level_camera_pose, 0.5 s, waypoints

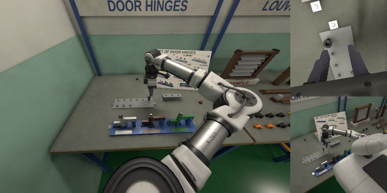R 36 410 466, 0 100 1, 4 1 -100, 35. Base. Camera 519, 0 69 72, 100 0 0
R509602367500600501504501400035 B500500500

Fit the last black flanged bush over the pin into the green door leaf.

R509611373500600502504502400035
